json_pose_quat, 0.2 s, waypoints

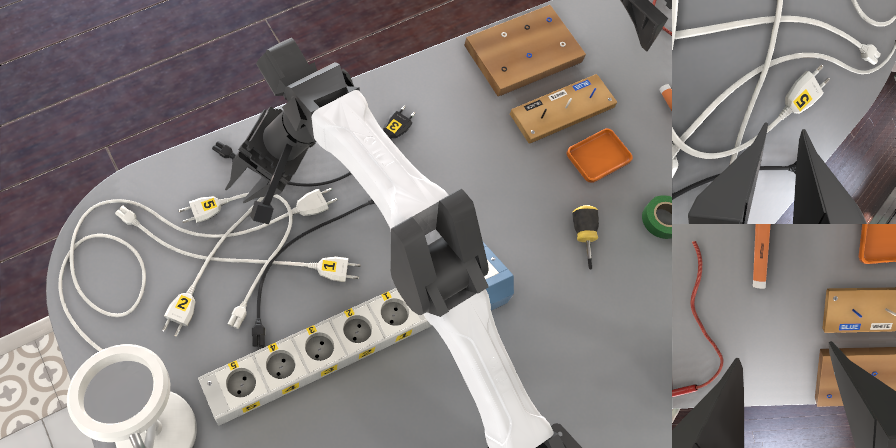R 397 -293 122, 1 3 -100, 4 100 3, 75. L 608 338 53, 31 39 -87, 82 35 45, 28. Camera 142 584 1082, 30 -28 -91, -63 -77 3
{"right": {"position": [0.397, -0.293, 0.122], "rotation": [0.006, 0.021, 1.000, 0.015], "gripper": 0.075}, "left": {"position": [0.608, 0.338, 0.053], "rotation": [0.033, 0.510, 0.821, 0.256], "gripper": 0.028}}

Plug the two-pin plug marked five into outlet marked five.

{"left": {"position": [0.611, 0.344, 0.049], "rotation": [-0.016, 0.625, 0.744, 0.237]}}
